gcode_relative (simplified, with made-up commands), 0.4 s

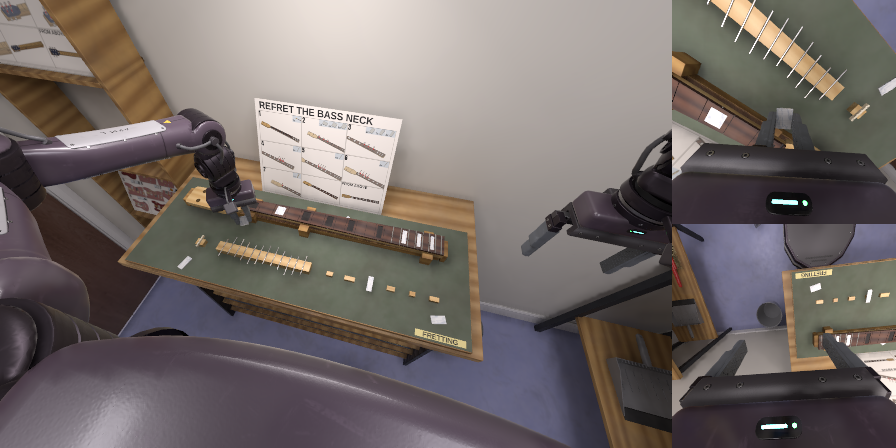R 420 -291 304, 0 0 -100, 0 100 0, 110. L 477 395 86, 0 0 -100, -54 84 0, 22. Base. Head 16 54. Camera 125 21 677, 56 16 -82, 27 -96 0

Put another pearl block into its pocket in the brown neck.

T1 G91 G1 X0.3 Y-0.8 Z-0.3
T2 G91 G1 X38.7 Y-88.0 Z-0.8 A-0.1 B-0.5 C-16.9 S0.0
